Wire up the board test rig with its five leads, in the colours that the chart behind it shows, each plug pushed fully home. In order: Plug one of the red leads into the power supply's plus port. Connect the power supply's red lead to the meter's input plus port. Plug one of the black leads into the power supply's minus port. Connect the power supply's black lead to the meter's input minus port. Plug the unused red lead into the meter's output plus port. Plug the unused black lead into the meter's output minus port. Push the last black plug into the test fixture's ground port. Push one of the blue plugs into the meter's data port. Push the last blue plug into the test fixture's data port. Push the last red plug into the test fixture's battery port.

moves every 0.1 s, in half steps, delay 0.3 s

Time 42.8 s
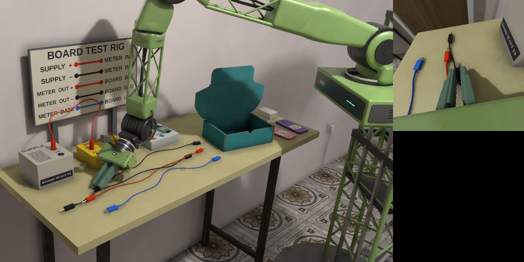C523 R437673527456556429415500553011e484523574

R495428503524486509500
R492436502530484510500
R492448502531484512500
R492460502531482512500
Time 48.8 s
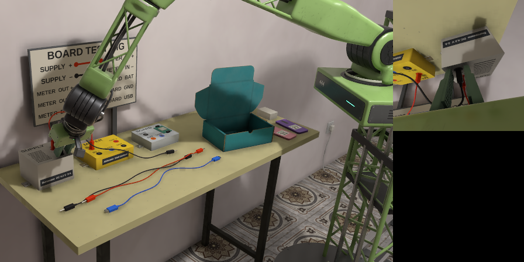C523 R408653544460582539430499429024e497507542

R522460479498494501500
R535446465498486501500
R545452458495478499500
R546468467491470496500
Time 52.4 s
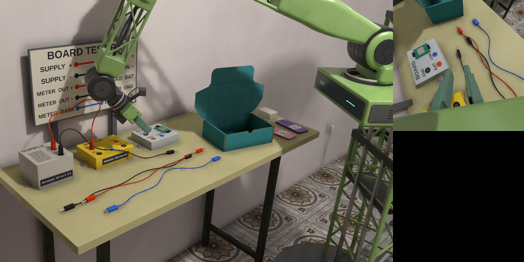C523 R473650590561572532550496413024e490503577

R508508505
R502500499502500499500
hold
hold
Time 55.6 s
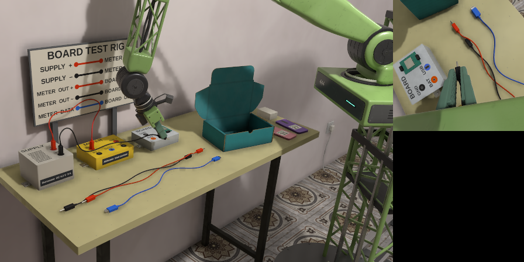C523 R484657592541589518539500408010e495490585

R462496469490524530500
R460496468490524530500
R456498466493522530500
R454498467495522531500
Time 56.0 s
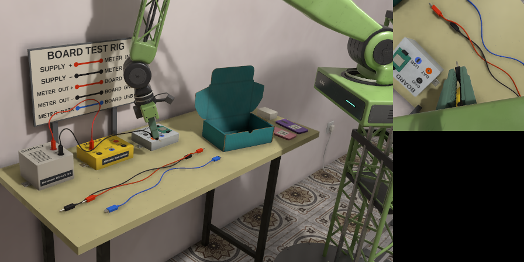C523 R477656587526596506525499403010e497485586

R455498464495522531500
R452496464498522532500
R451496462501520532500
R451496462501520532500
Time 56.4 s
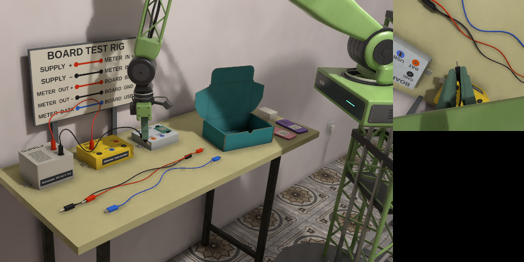C523 R468655580504600498508497400010e499481584

R449496463504520533500
R449494463505520532500
R449492463507520531500
R445492468508520533500
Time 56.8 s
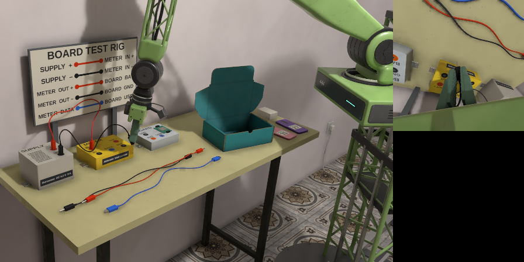C523 R456654571477597499490497401010e500481574

R442498474510520531500
R441510496509520527500
R444522520507518524500
R453522531505514516500
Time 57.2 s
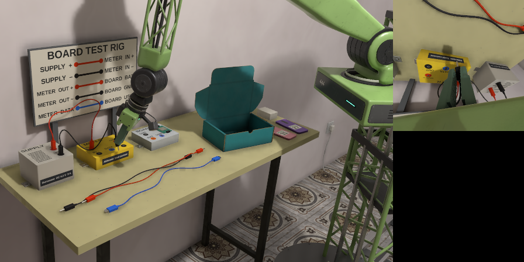C523 R446653564458590508477498403010e501484565

R466518528502508508500
R482510516
hold
hold
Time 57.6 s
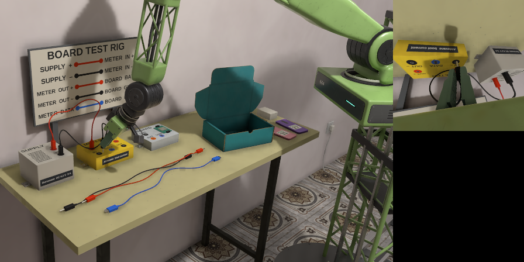C523 R434656567445581519465499406010e497493561

hold
R500502500501500502500
R500504500
R500506500
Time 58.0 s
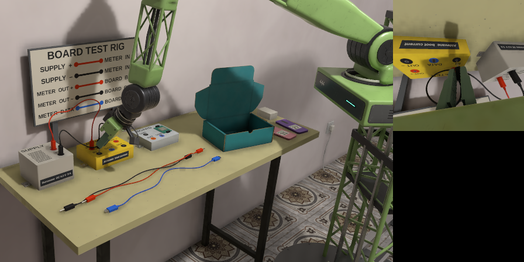C523 R432657568444581520463498407010e496495562

R498506501
R500506500
R500506500
R500504500
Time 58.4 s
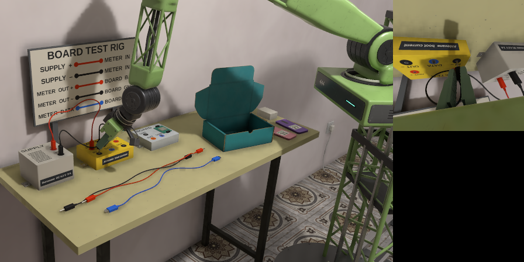C523 R432658568444580521463499407010e495496562

hold
R500502500
hold
hold
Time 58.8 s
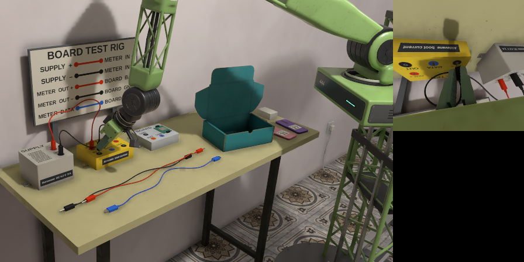C523 R431659568444580521463498407010e495497562

R500508500
R500514500
R500516500
R500516500
R500518500
R500520500499500498500
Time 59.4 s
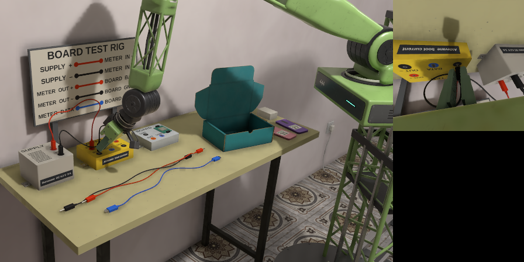C523 R431661568444580521463498407010e495498562

R500522500
R500522500
R500520500
hold
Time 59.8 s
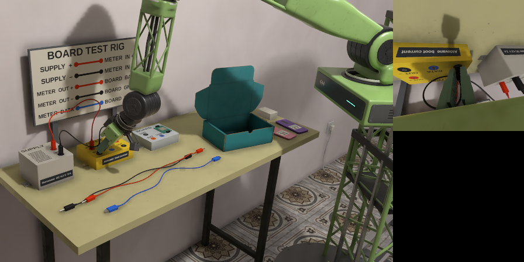C523 R431662568443579521463498407010e494500561

hold
R500512500
R500506500498500497513
R500504500
hold
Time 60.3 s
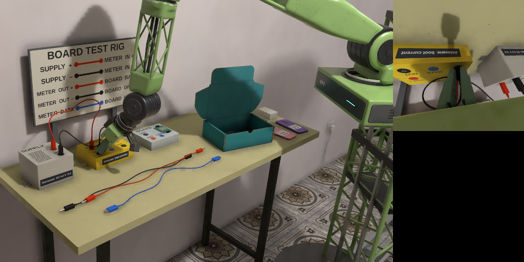C523 R431662568443579521463498407010e494500561

hold
hold
hold
hold
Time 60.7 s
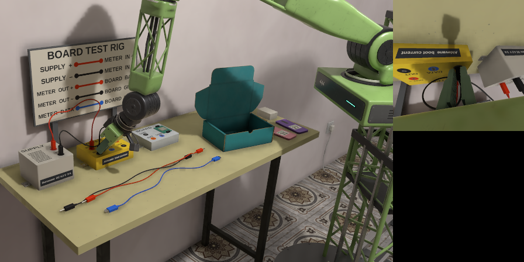C523 R431662568443580521463498407010e494499561

hold
R513480494499498498500
R530460488500496496500
R551448476498490492500
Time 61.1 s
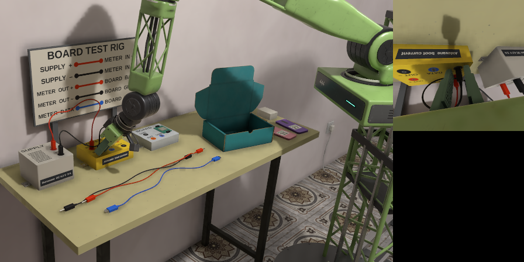C523 R432663568444580521463498407024e494500562

R562452467496484486500
R565470477494480478500
R562488490492476472500
R556502508493476469500
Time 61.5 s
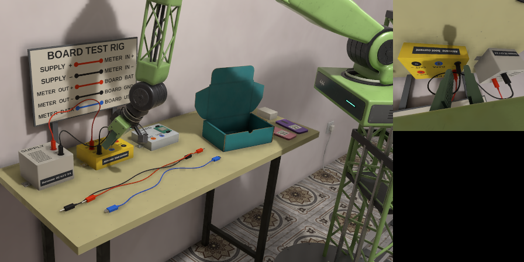C523 R440654565446583516469498405024e498491561

R554506519493478469500
R553508526495478468500
R555510532496478467500
R559510535498478466500
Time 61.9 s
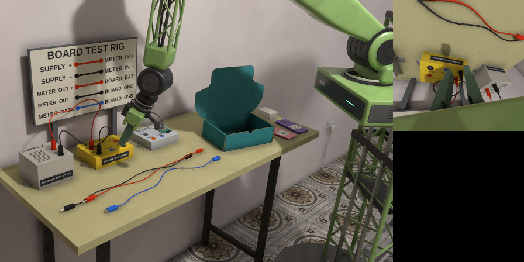C523 R454652564465593503487498401024e502480567

R559510535501476467500
R559508535504476467500
R560508536506478468500
R558506537506478468500
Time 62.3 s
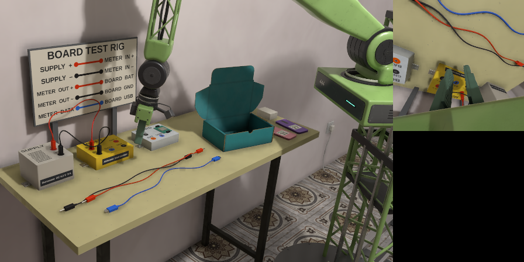C523 R467653571488599498504498400024e502478576

R557504536507476470500
R556504534510476470500
R553504533512476469500
R550504533513478471500
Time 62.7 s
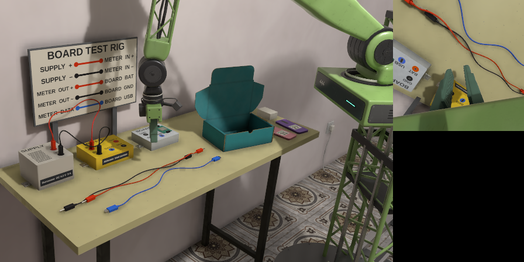C523 R478654578508600501519500402024e501479580

R549502534514478473500
R548500532516476472500
R547502530517476473500
R543504528517476473500
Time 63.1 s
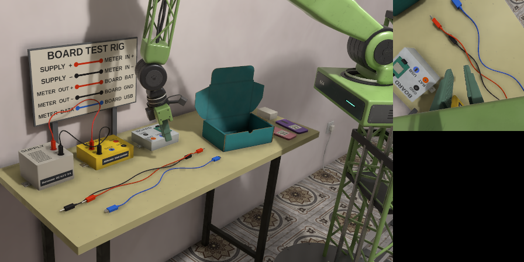C523 R491655586530594515538503408024e499483580

R543504528517476473500
R540506527519476474500
R540510527519476474500
R538514528519476474500
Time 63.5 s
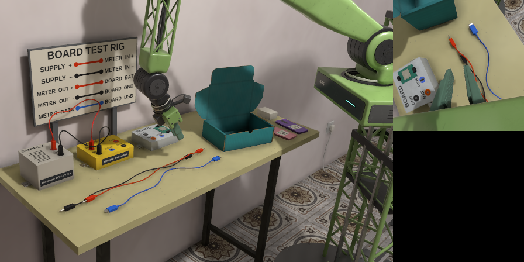C523 R499655592542585530553504415024e497487577

R538522531518478475500
R537534529514484477500
R533542527512490481500
R520530518
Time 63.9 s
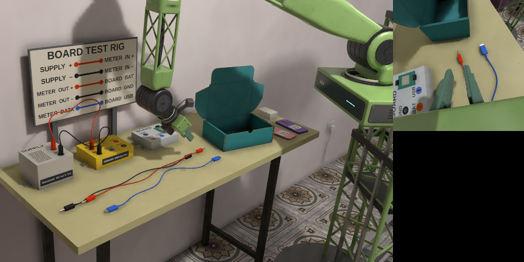C523 R508658599550571550568503427024e493497571

R506510506502498496500
hold
hold
R510514508
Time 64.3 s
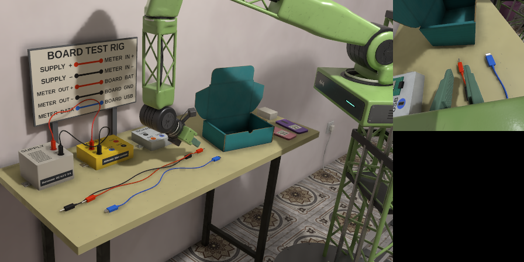C523 R514665603554561558573500432024e489510569

R519526516
R519530516500498500500
R517526516
R515522512
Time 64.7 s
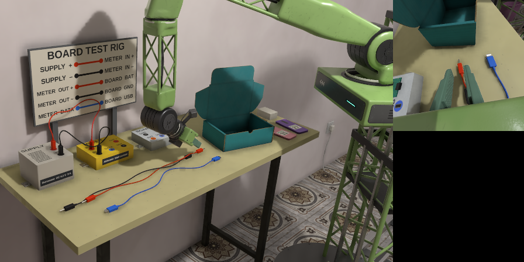C523 R515667604554561558573500432024e488512569

R509520511500500500477
R505512504
hold
R500502500
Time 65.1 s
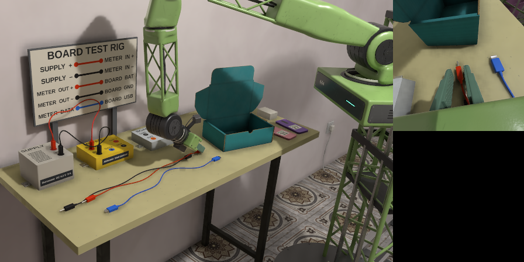C523 R519673608554561558574500432023e486518571

hold
hold
hold
hold
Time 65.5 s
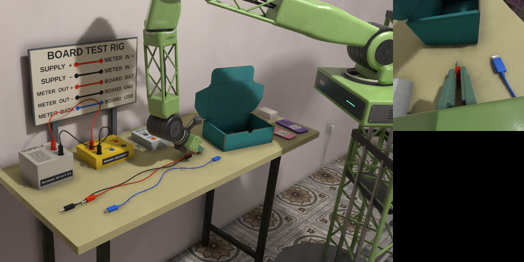C523 R519673608554561558574500433011e485519571

R496474498497504507500
R493450497493508511500
R487444494489516516500
R480454491485522521500
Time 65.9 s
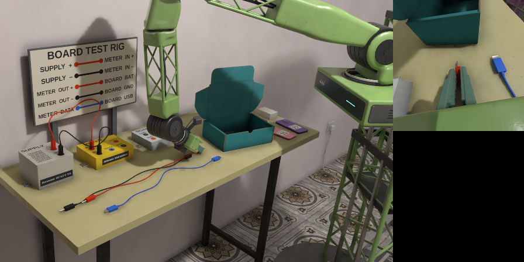C523 R519673608554561558574500432010e485519571

R477464489484526524500
R477472489484526524500
R471482487484526524500
R469486488484526524500
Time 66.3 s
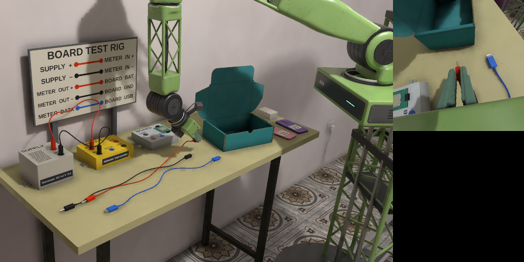C523 R515662606551573545564503423010e490502577

R468488487485526526500
R466488486486526527500
R463490485486524527500
R458492486486524527500
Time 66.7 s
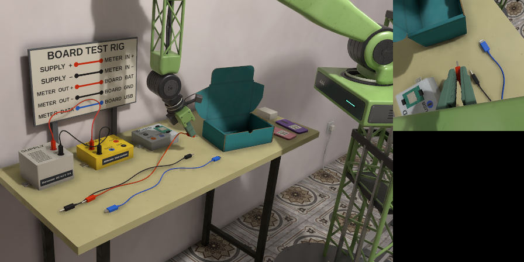C523 R509658603543586527547504412010e495489586

R453496484489524528500
R450496484490524530500
R448496480490524530500
R445498482493524530500
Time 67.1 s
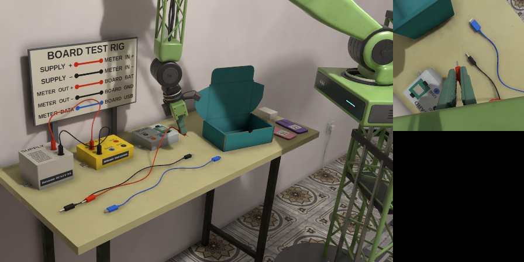C523 R499656600526596510526503403010e499480594

R442500482494522532500
R441498480495522531500
R445498482496520528500
R448498485500518526500
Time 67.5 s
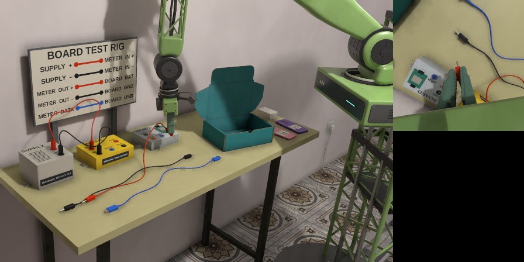C523 R487655596504600501508501400010e501477595

R447496483501516528500
R439494481503518531500
R434494480504520533500
R432494481506520534500
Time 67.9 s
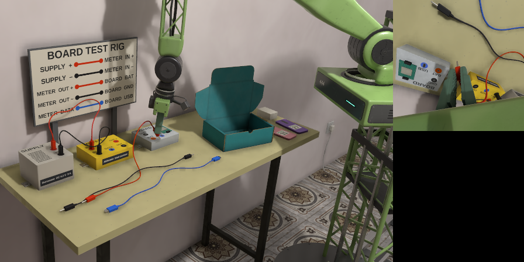C523 R476655592486599501495500400010e501477593

R430494482506518534500
R428494485507518535500
R428502497508518533500
R431514517509518527500
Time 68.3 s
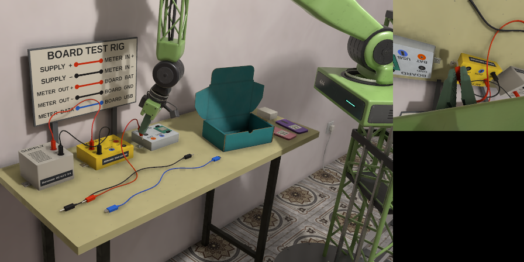C523 R460653588460591509479500402010e500480584

R439524530507516519500
R454522533504510514500
R472514524502506508500
R488506512
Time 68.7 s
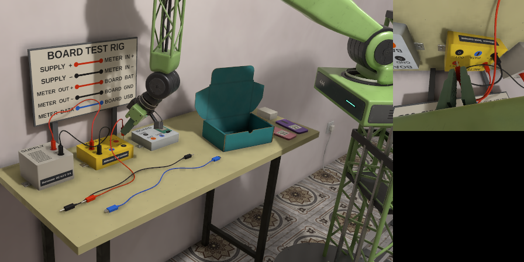C523 R445655591445581520466500406010e495489580

R498502504
hold
hold
R501504497
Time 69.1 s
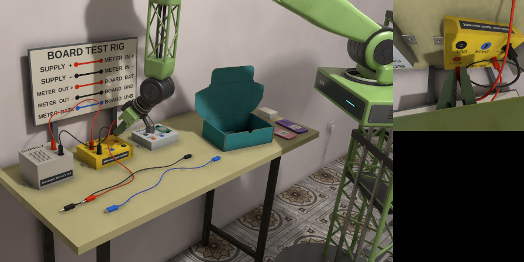C523 R441657594443579523463500407010e494493581

R499506498
R500506500
R500506500
R500506500
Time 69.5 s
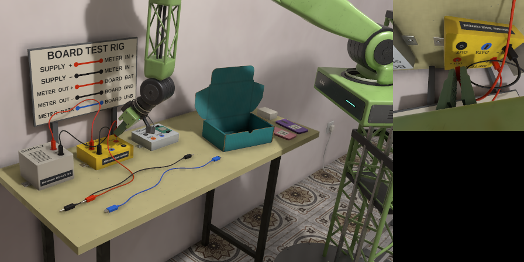C523 R441658594443579523463500407010e494493581

R500508500
hold
hold
R502502499500500500500
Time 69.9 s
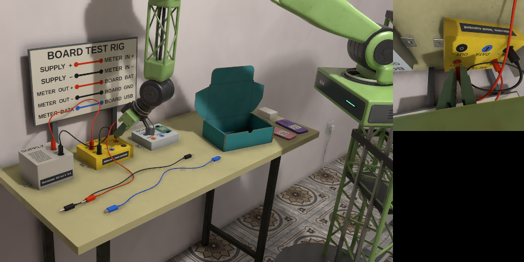C523 R441659594443579523463500407010e493494581

hold
hold
R501506502
R501512502
R500516500
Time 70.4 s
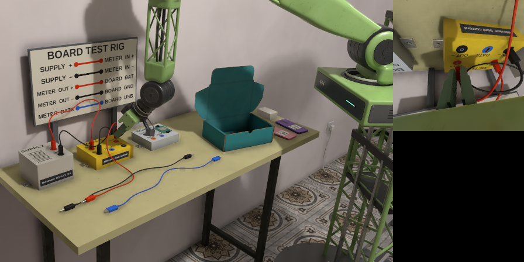C523 R441659594442579523463500407010e493495581

R502516499
R502514499
R500518500
R501518502
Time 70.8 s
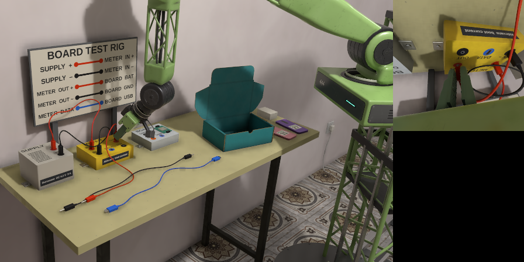C523 R441661594442578523463500407010e492497581

R501518502
hold
hold
R502512499
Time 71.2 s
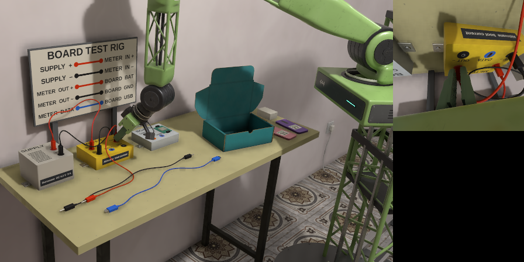C523 R441662594442578523463500407010e491498581

R502506499498500497513
hold
R501504502499500498500
hold
hold
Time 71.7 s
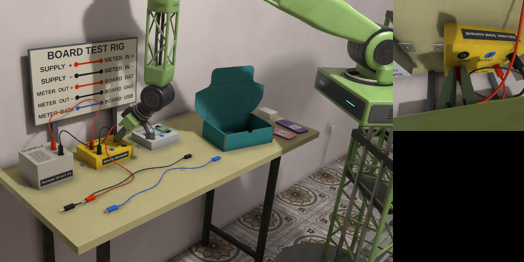C523 R441663594443579522463500407021e491498581

hold
R515480493499498498500
R531460486500496496500
R549450473496492490500
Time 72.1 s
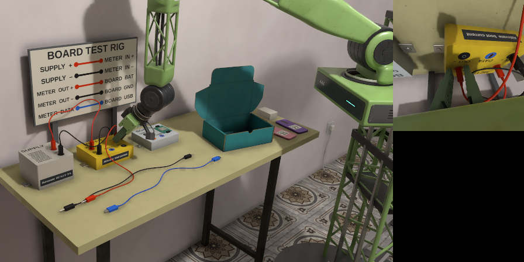C523 R441663594443579522463500407024e491498581

R561454462495488484500
R559468466493484476500
R552486473491480470500
R544502485492478467500
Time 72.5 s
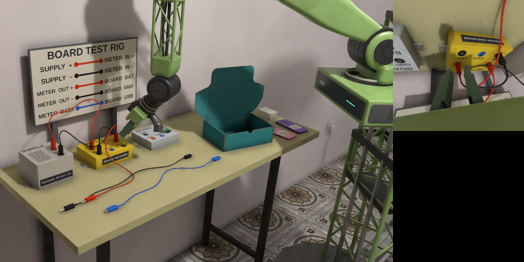C523 R451653588447583517469500405024e497486579

R540506492492478467500
R537508496494480466500
R537510499495480468500
R537508499497478469500
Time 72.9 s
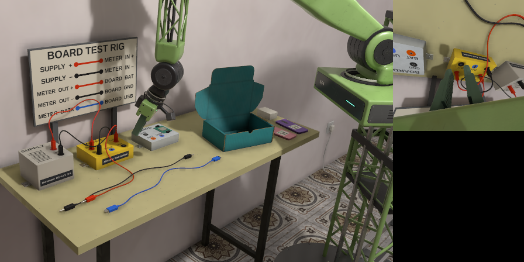C523 R461652584465594505484500401024e501478583

R538506500499478468500
R534506498501480471500
R528504499502480476500
R529504501504480476500
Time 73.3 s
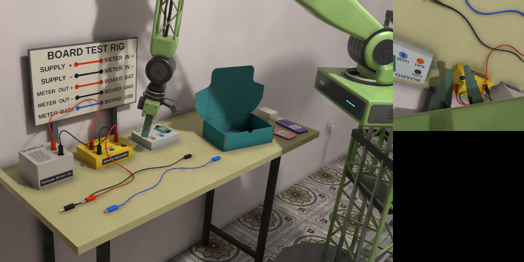C523 R470654584488599499500499400024e501478586

R534504502505480474500
R536504501506478471500
R536504501507476470500
R535502500510476470500
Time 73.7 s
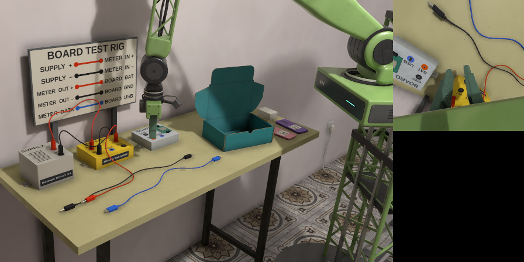C523 R476654584504600501514500401024e501478586

R535502500511476472500
R532500502512476474500
R533502504514476473500
R532502502516478472500
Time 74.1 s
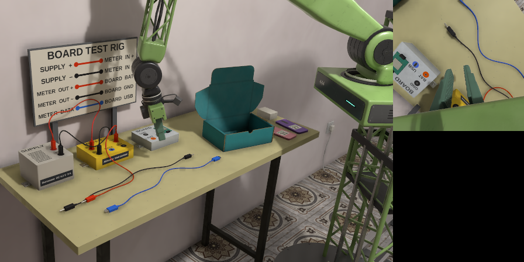C523 R484655584525596510531501405024e499482582

R530504503517478473500
R528504504517476473500
R527506502517478473500
R526510505518478475500
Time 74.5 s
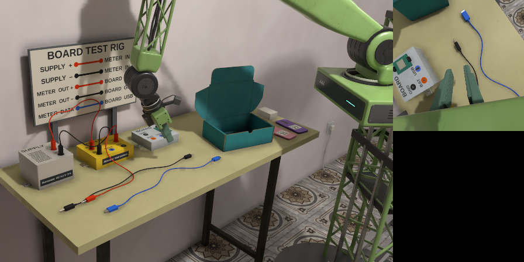C523 R491655585543586528550503413024e496490573

R529516508519478474500
R530524510519482474500
R530540515514486477500
R527542517511492484500
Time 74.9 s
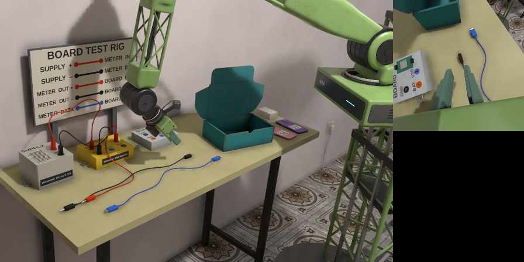C523 R497657586551574544563503422024e494497566

R513524511506496491500
hold
hold
hold
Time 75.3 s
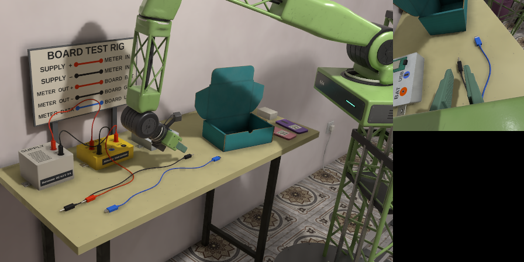C523 R503665589557561556570500428024e490512560

R511512510
R521524520
R522530521
R519528516
